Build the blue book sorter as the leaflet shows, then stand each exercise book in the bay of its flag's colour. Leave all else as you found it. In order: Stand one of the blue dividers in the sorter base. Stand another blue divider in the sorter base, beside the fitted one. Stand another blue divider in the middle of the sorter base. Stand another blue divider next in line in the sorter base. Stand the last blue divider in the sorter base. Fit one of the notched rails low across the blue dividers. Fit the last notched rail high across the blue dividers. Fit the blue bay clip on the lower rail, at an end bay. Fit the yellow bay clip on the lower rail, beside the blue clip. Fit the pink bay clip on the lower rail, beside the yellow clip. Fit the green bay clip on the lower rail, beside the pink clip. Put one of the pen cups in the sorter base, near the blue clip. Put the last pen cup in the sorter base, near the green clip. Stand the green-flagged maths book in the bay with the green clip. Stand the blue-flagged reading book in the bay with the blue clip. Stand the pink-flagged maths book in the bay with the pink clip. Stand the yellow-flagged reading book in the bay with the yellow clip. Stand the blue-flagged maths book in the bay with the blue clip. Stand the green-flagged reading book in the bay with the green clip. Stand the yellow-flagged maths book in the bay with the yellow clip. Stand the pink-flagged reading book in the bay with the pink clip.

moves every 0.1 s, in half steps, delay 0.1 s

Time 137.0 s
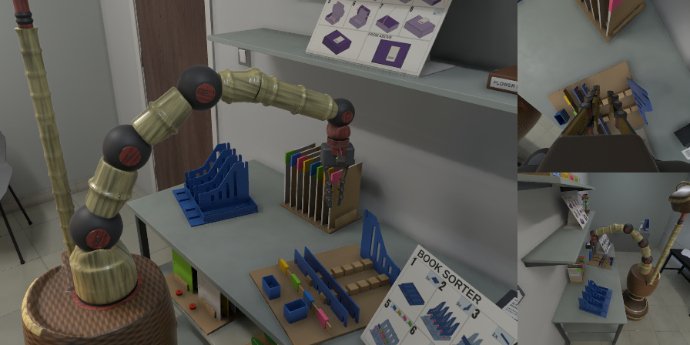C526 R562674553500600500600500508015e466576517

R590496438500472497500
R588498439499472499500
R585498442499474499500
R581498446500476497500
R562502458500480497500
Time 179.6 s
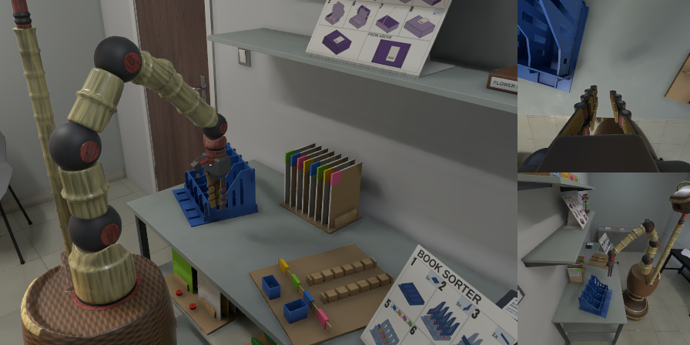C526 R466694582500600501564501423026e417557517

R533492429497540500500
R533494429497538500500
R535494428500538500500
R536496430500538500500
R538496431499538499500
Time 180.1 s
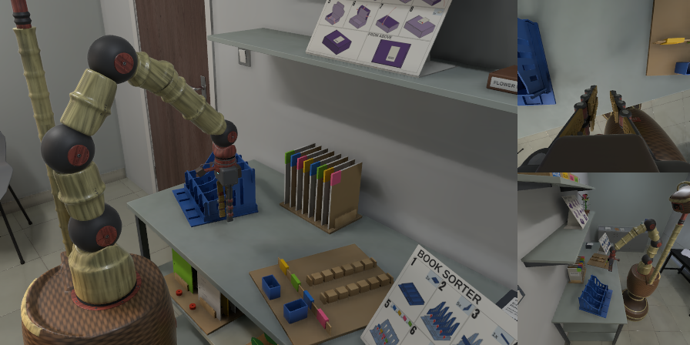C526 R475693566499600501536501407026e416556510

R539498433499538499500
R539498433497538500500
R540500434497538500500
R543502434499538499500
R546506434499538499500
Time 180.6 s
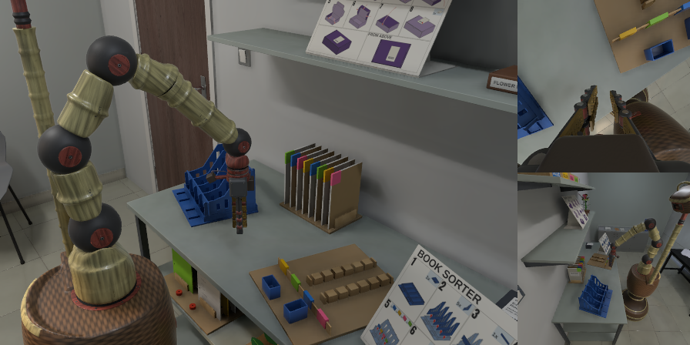C526 R485693548499600500501500400026e418555505

R547506436499538499500
R549508437497538500500
R550508439499540499500
R553510442499540499500
R553512442499538499500
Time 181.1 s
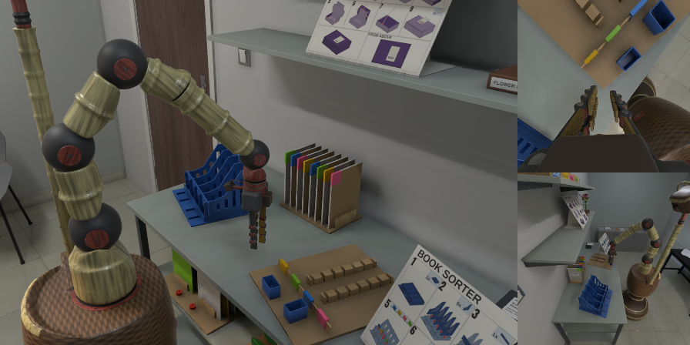C526 R498696532500600501465500406026e425557502

R557514443499538499500
R558516442500538500500
R560516444499538499500
R558516445499538499500
R558516445499538499500
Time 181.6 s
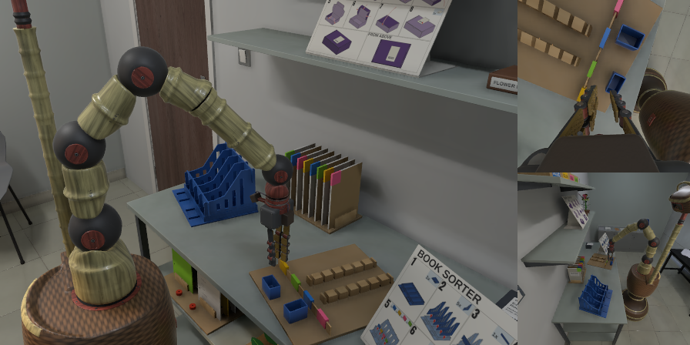C526 R513700516499600501434500425026e437561500

R558516445499538499500
R557516446499538499500
R553516452499536499500
R542518462499528499500
R528520475499518499500
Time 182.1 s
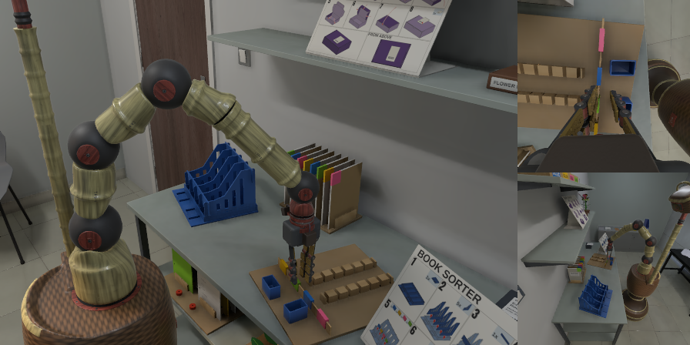C526 R530706501499600501411500455026e452568495

R512516486
R502510496499502499500
R499504501
R497500503
hold
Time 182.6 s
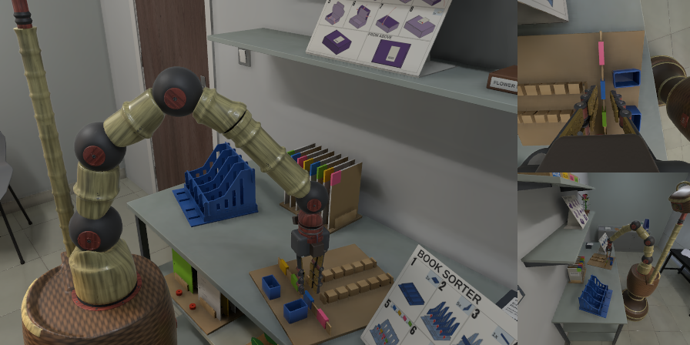C526 R533710498499600500408500461026e455570494

hold
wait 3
R497496503
hold
R497498503
hold
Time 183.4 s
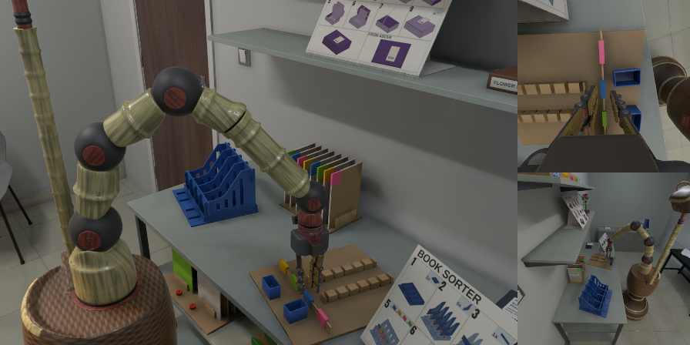C526 R533710499500600500408500461026e454570495

hold
hold
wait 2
R499518499
R500540497500502500500
R499546499
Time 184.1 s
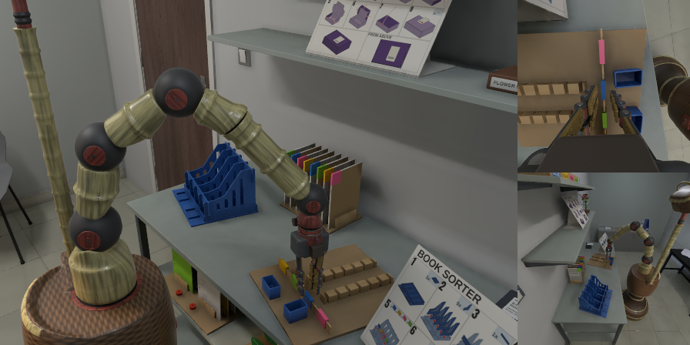C526 R532715499499600500408499461026e457572495

R500534500500500500474
R497518500
R499504501
R499498501
hold
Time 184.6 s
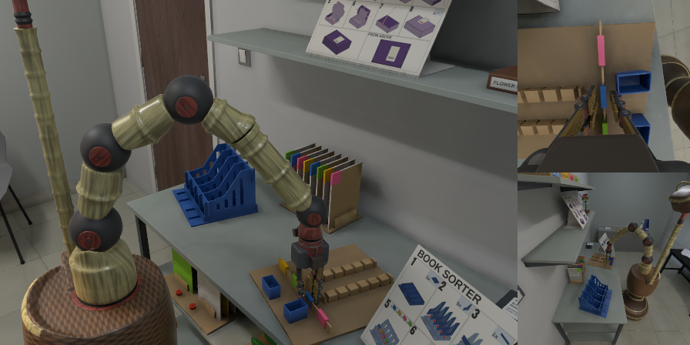C526 R533720499499600500408499461024e460575495

hold
hold
hold
hold
R497472500
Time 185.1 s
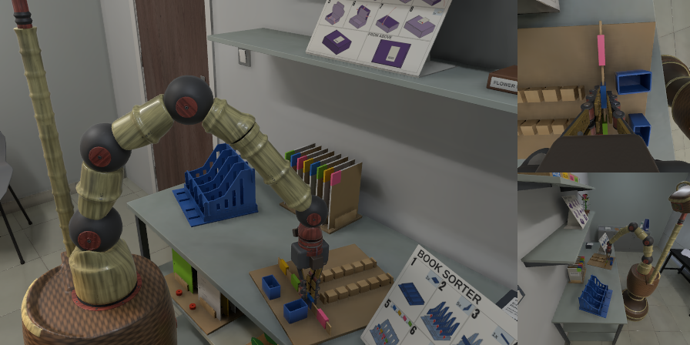C526 R533720499499600500408499461009e460575495

R496444501
R489418512
R476412530
R460432557500500500500
R446460581
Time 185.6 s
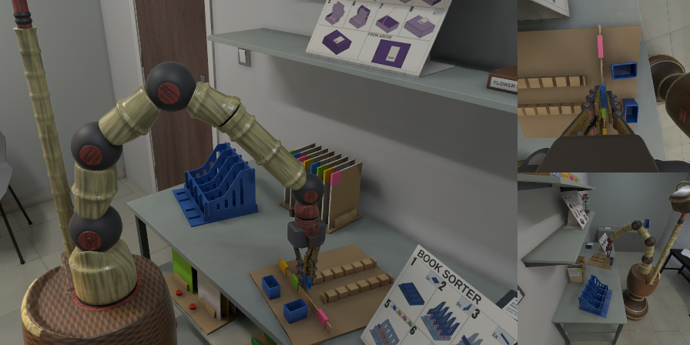C526 R530704503500600500408500461009e451567496

R437482594
R436486596
R436488596
R436488593
R436490593
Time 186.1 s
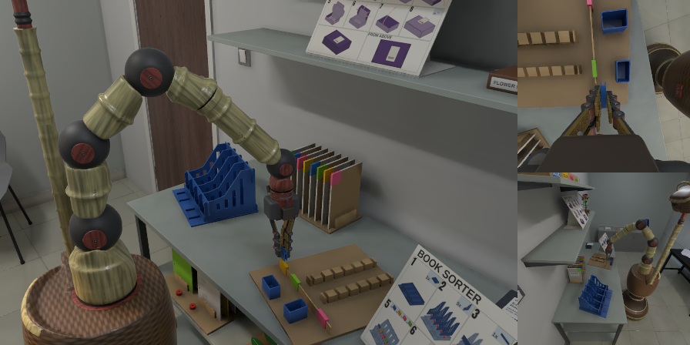C526 R514699528500600499408500461009e438561504

R436488593
R434490594503500503500
R436488593
R436488593
R436488593
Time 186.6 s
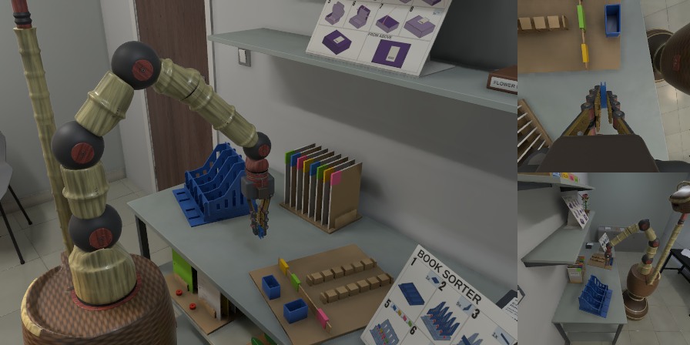C526 R495696555500600499408500461009e428559512

R436488593
R436488593
R436490593
R436490593
R437490594
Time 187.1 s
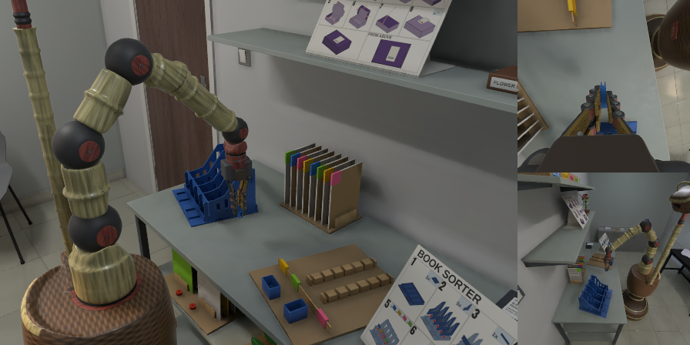C526 R480694578500600499408500461009e423559518

R439490593
R439490593
R438492596
R440494597
R441496596
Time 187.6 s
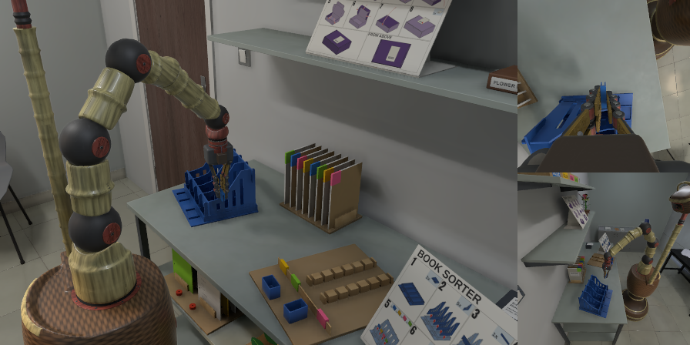C526 R462692607500600499408500461009e419562532

R441498596
R443498598
R443500598
R445502598
R445504598
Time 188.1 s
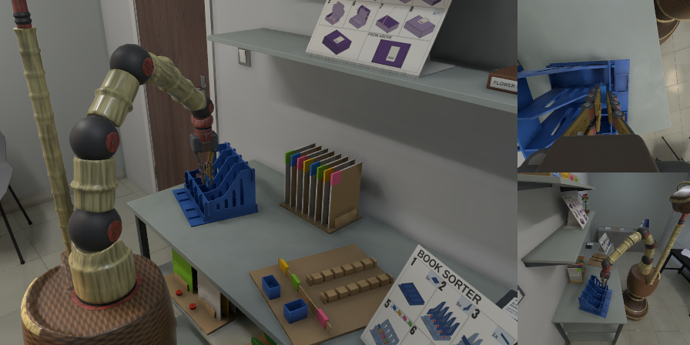C526 R449692630500600499408500461009e417567545

R445504598
R445506598504500502500
R447504596
R450504594
R453504588
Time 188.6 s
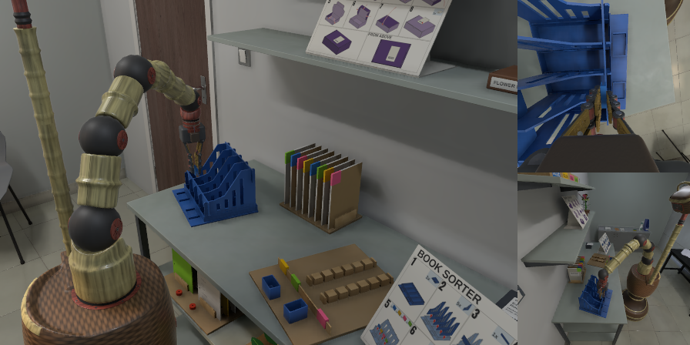C526 R433694660500600499408500461009e413580566

R462510569
R475514544
R489512521
R496510504
hold
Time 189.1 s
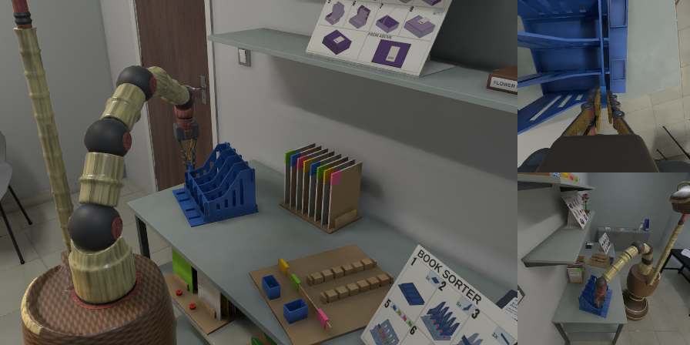C526 R428698671500600500408500461009e411587574

R500500497
hold
hold
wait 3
R499496496
R500496494
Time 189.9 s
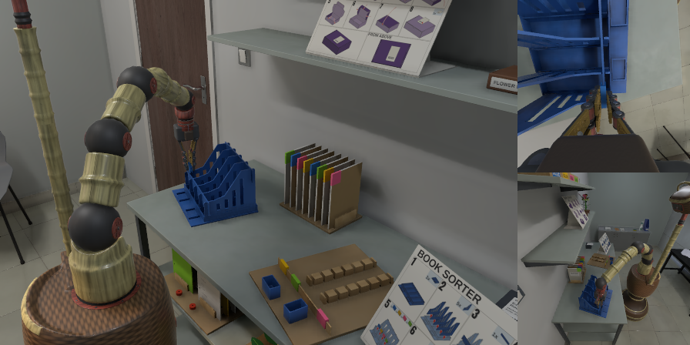C526 R428699671500600500408500461009e411587574

R500496494
hold
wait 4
R497502494500498500500
R496510493499498499500
R496516493499498499500
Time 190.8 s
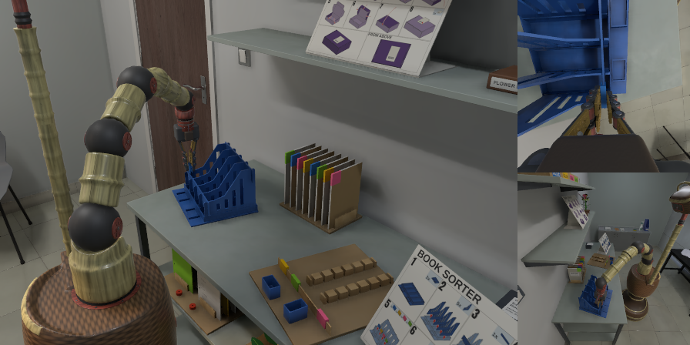C526 R428699670500600500408500461009e411587574

R497518497
R499522499
R500526497
R499528496
R499528496
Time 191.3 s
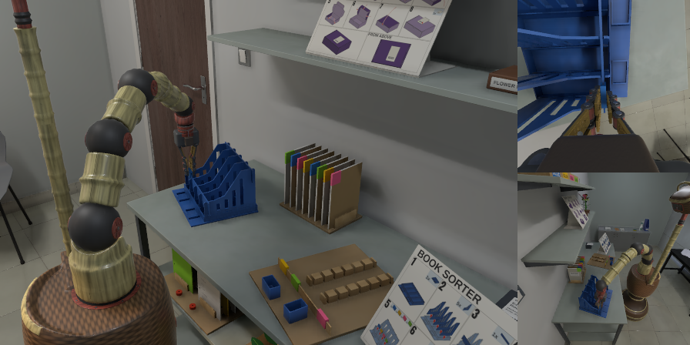C526 R427705670500600500408500460009e411590576

R499520496
hold
hold
hold
R499510496
R499516496
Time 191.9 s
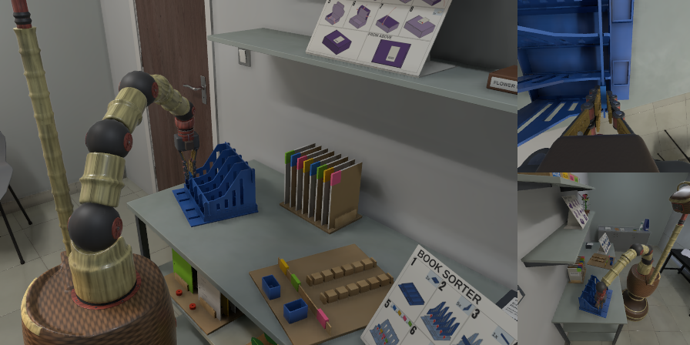C526 R427709670500600500408500460009e411591577

R499516496
hold
R499506496
R499498496501500501517
R499496496
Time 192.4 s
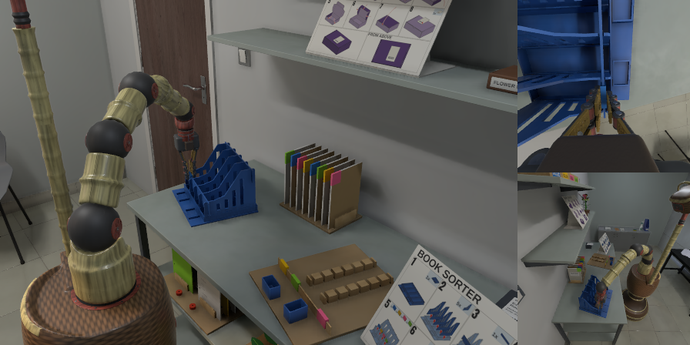C526 R427709670500600499408500460009e411592577

hold
hold
hold
R499494496500500500500
hold
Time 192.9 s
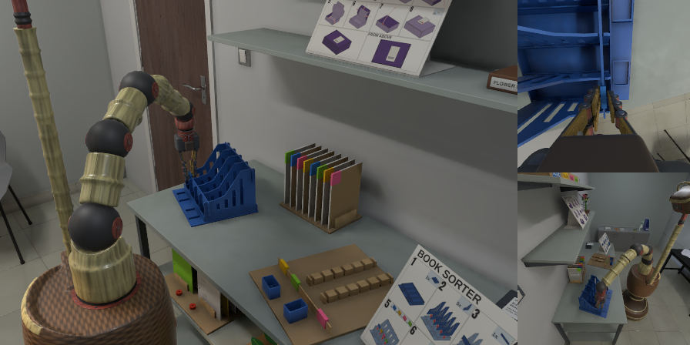C526 R427709670500600500408500460023e411591577

hold
hold
hold
R499470499
R499442496
R506414486
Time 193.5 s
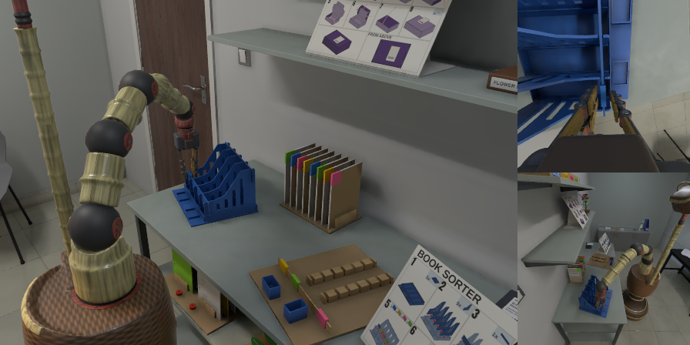C526 R427706670500600499408500460026e411591576

R514406468
R531418445
R545446419
R554478405
R557496402
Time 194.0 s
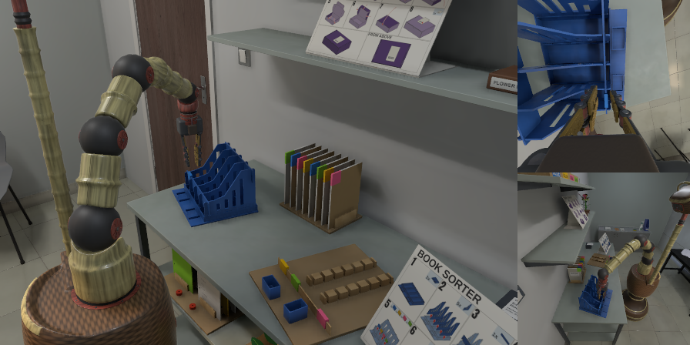C526 R435687657500600500408500460026e412577563

R556506401
R556504401
R558504400
R558504400
R559504401
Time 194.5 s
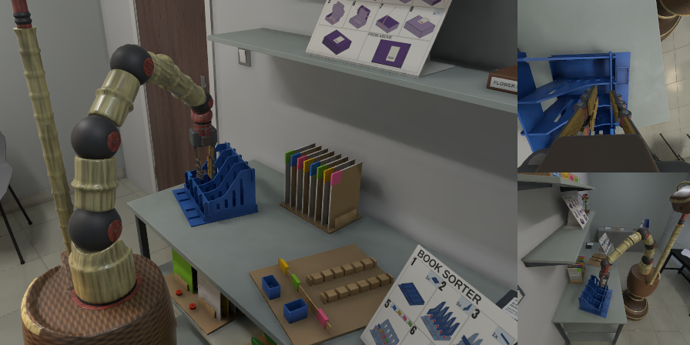C526 R452689628499600500408500460026e418566543

R559504401
R559504401
R559506401
R560506403
R560506403
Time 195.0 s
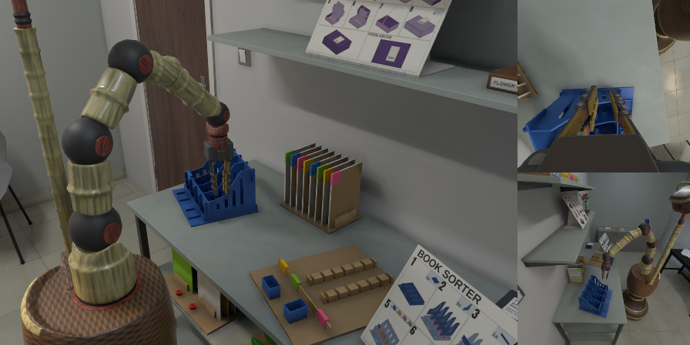C526 R468692602499600500408499460026e421561529

R560508403
R562510404
R563510406
R566512406
R566516406497502497500
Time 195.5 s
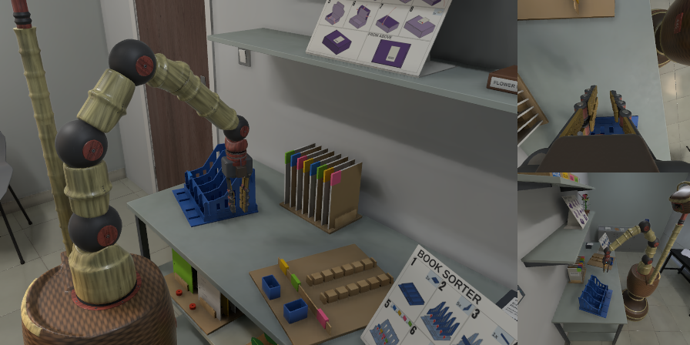C526 R483694579499600501408499460026e425560521

R567518407
R568518409
R568520409
R570522410
R568522411
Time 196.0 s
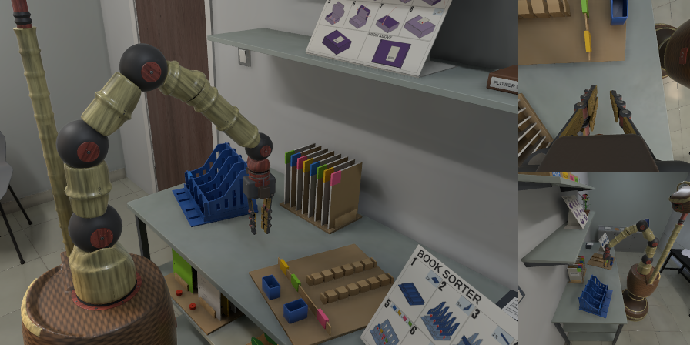C526 R501700555499600500408499461026e432561514

R567520413
R564520418
R550522436
R533522456
R515518478
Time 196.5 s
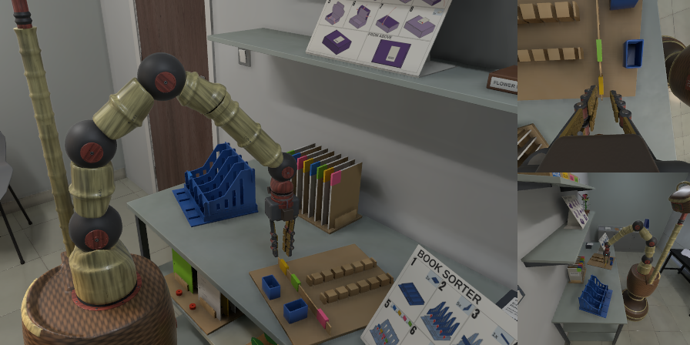C526 R517707535499600500408499461026e443565509

R505512493
R501504499
hold
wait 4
R499498501
hold
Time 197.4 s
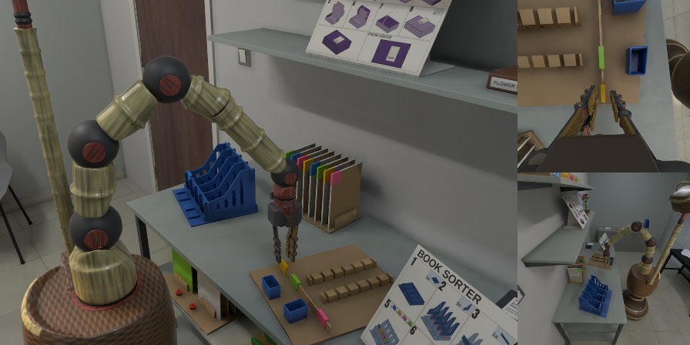C526 R518709533500600500408500461026e446567509

hold
hold
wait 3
R499510499
R501526499
R500536497501500501500
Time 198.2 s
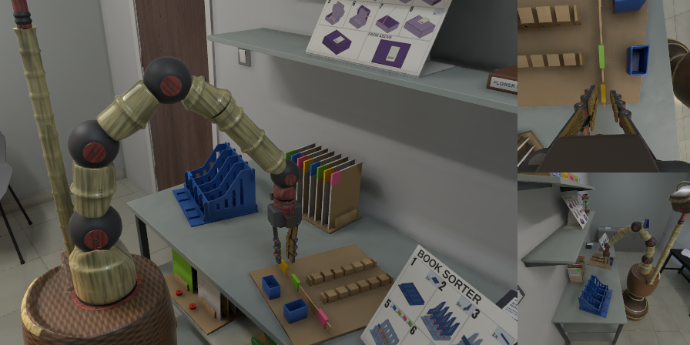C526 R518712533500600500408500461026e448568509

R500536497
R499528499
R497520497500500500474
R499510499
R499504499
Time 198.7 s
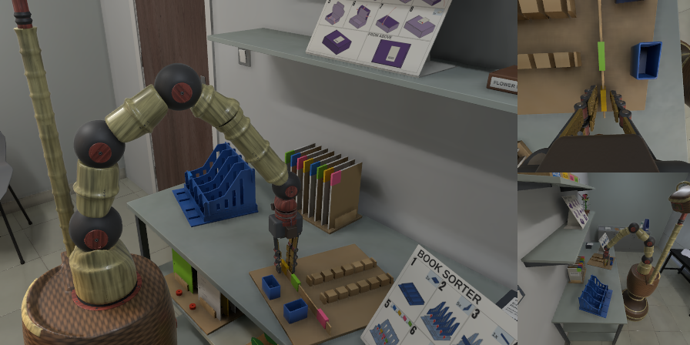C526 R518720533499600500408499461026e452572510

hold
hold
hold
hold
hold
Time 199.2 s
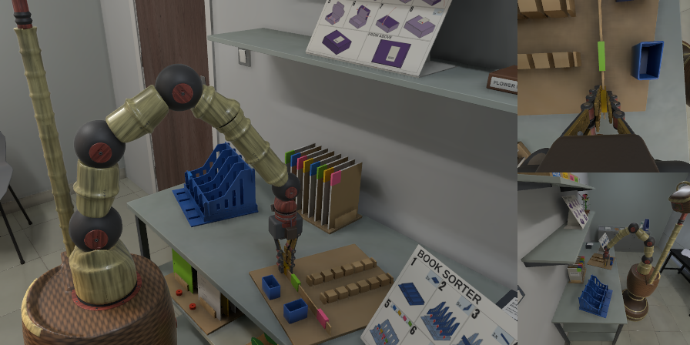C526 R518720533499600500408499461009e452572511

hold
R499474499
R497448500
R488426514501502499500
R477422531500506500500
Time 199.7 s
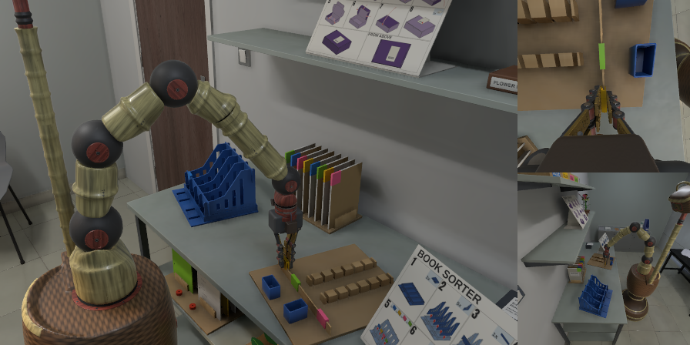C526 R518713534499600500408500461009e450569510

R463438558500506500500
R449464578499506501500
R439480587
R439480590501500501500
R438480586
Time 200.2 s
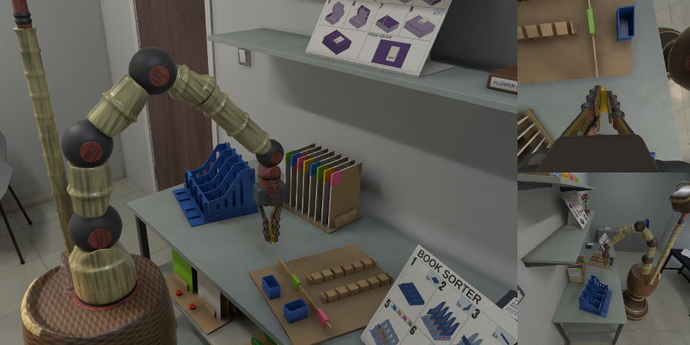C526 R506702552500600499406500465009e438563513

R438482586504498502500
R438482586
R438482586501498501500
R438482586501498501500
R438484586
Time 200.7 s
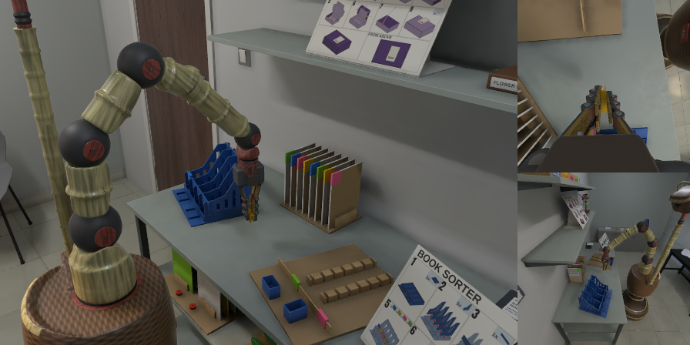C526 R490697576500600499407500463009e429561520

R438484586503498503500
R439486587
R439488587501498501500
R436490587
R436492587503498500500
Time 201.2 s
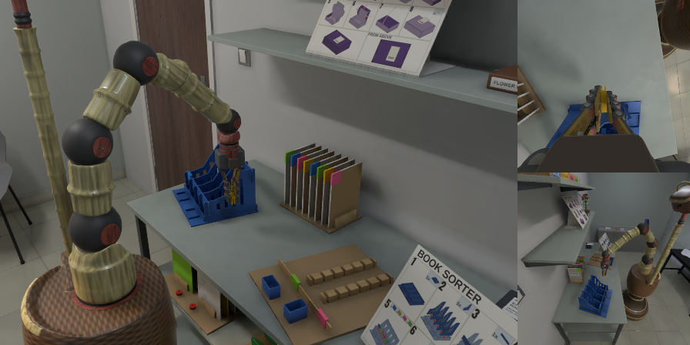C526 R473694599500600499407500462009e424562529

R436494585
R438496586
R438498586
R436500587501498501500
R435502586
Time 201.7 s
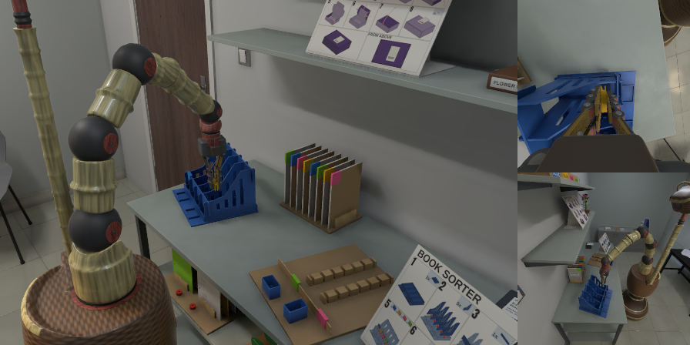C526 R457694623500600499408500461009e420566541

R436502585
R438502583
R439502582
R442504574
R458508554
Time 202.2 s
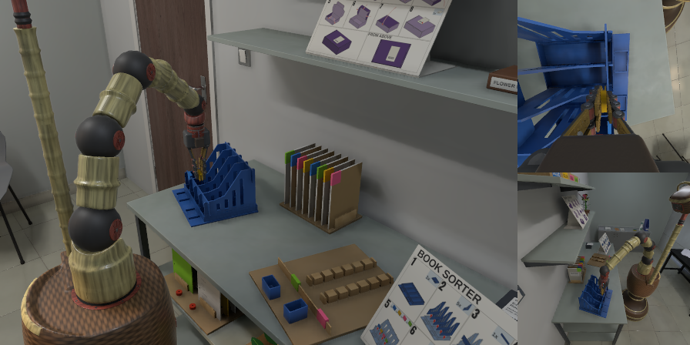C526 R438695648500600499408500461009e414574559

R473514533503498503500
R488512516
R497508503
R500504497
hold
